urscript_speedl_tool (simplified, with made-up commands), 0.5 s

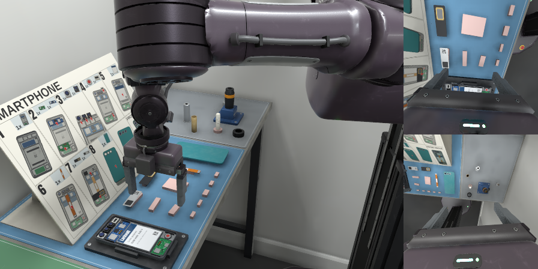R 39 169 1015, 0 100 0, 17 0 99, 110. L -101 489 623, -1 100 0, 94 1 -35, 105. Base. Camera 548, 0 48 88, 100 1 0

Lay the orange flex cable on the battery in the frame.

right: speedl(in_tool([0.000, 0.001, 0.000, 0.00, 0.00, 0.00]), a=5)
right: rq_move(0)
left: speedl(in_tool([0.218, -0.012, 0.007, 0.00, -0.01, -0.03]), a=5)
left: rq_move(11)
set_base([0.000, 0.000, 0.000])
